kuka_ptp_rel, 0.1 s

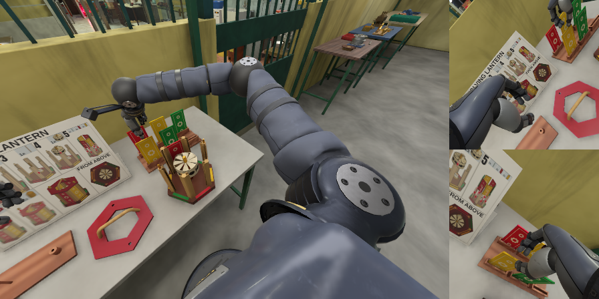R joints 98 28 -98 87 66 -67 64, 645 -89 200, -4 0 -100, 100 4 -4, 16, tips 15 31 125, 23 62 125, 6 63 126, -10 40 66, -21 39 60. L joints 101 65 -87 121 78 -69 40, 500 220 271, -1 0 -100, -94 34 1, 24, tips 15 -27 124, 23 -66 126, 6 -66 125, -10 -40 66, -22 -39 59. Torso joints 645. Base. Camera 109 -51 593, 49 -44 -75, -66 -75 0

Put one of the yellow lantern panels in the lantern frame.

R: PTP_REL {A1 -0.02, A2 -0.06, A3 0.01, A4 -0.04, A5 -0.02, A6 -0.02, A7 0.01}
R: GRIP(16.2)
L: PTP_REL {A1 -0.06, A2 0.06, A3 0.03, A4 -0.01, A5 0.00, A6 0.04, A7 -0.06}
